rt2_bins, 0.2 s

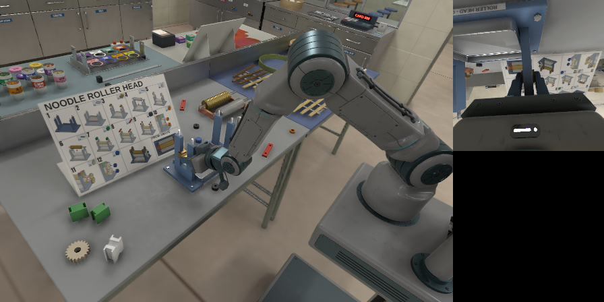R 625 209 99, 85 -1 -53, 2 100 0, 25. Base. Camera 130 714 717, 44 -64 -63, -76 -64 12

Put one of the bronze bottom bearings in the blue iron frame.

0 128 128 112 128 128 128 204 128 128 128
